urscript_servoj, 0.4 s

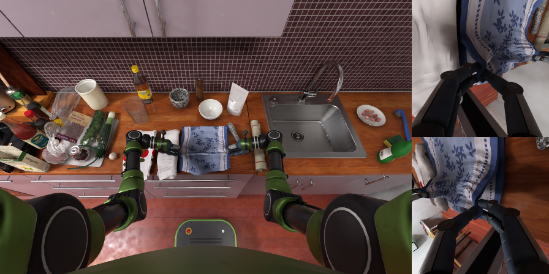R joints 13 11 65 74 -98 70, 504 -129 958, 3 59 -80, 2 -80 -59, 0, tips 0 -8 145, 12 4 147, -12 3 148. L joints 15 11 64 73 -100 69, 504 144 958, 3 -59 -81, -3 -81 59, 0, tips 0 7 145, 12 -4 147, -12 -3 147. Torso joints 839. Base. Head 0 60. Camera 100 0 1828, 50 0 -87, 0 -100 0
servoj([0.2307, 0.1854, 1.1297, 1.2837, -1.7170, 1.2235]) # right
rq_move(255) # right
set_thumb([0.000, -0.008, 0.145]) # right
set_index([0.012, 0.004, 0.147]) # right
set_middle([-0.012, 0.003, 0.148]) # right
servoj([0.2631, 0.1959, 1.1183, 1.2666, -1.7475, 1.2102]) # left
rq_move(255) # left
set_thumb([0.000, 0.007, 0.145]) # left
set_index([0.012, -0.004, 0.147]) # left
set_middle([-0.012, -0.003, 0.147]) # left
set_torso([0.839])
set_base([0.000, 0.000, 0.0000])
set_head([-0.0006, 1.0495])

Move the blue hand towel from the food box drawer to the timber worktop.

servoj([0.2322, 0.1799, 1.1272, 1.2808, -1.7163, 1.2166]) # right
set_thumb([0.000, 0.019, 0.129]) # right
set_index([0.012, -0.017, 0.135]) # right
set_middle([-0.012, -0.020, 0.134]) # right
servoj([0.2628, 0.1918, 1.1154, 1.2637, -1.7464, 1.2088]) # left
set_thumb([0.000, -0.019, 0.130]) # left
set_index([0.012, 0.017, 0.135]) # left
set_middle([-0.012, 0.020, 0.134]) # left
set_head([0.0006, 1.0493])
